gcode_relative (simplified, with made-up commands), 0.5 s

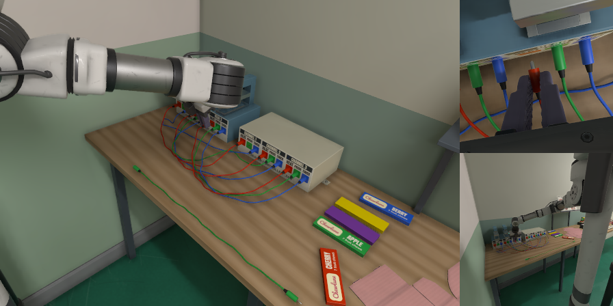R 811 170 59, 35 0 -94, -1 -100 0, 10. Base. Camera 152 -550 631, 61 55 -58, 70 -71 6

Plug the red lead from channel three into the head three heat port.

G91 G1 X3.0 Y0.0 Z-3.8 A0.0 B0.0 C0.0 S0.0
